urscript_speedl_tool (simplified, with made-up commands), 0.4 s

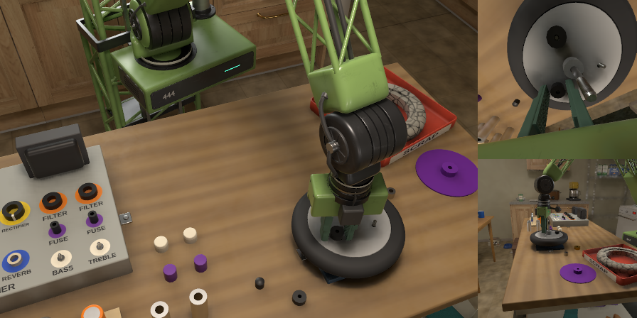R 169 705 481, 0 100 0, 100 0 5, 30. Base. Camera 769, 0 73 68, 100 0 0

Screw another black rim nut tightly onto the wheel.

speedl(in_tool([0.000, 0.000, 0.000, 0.00, 0.00, -1.51]), a=5)
rq_move(181)
set_base([0.000, 0.000, 0.000])
